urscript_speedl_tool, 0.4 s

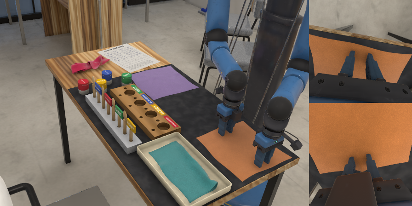R 320 777 992, 0 100 -1, -85 0 -53, 30. L 420 777 830, 0 100 0, -85 0 -53, 30. Base. Camera 790, 3 56 83, 100 -6 0

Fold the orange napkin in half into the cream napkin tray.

speedl(in_tool([0.000, 0.000, 0.000, 0.00, 0.01, 0.00]), a=5) # right
rq_move(190) # right
speedl(in_tool([-0.003, -0.001, -0.002, 0.00, 0.01, 0.00]), a=5) # left
rq_move(188) # left
set_base([0.000, 0.000, 0.000])
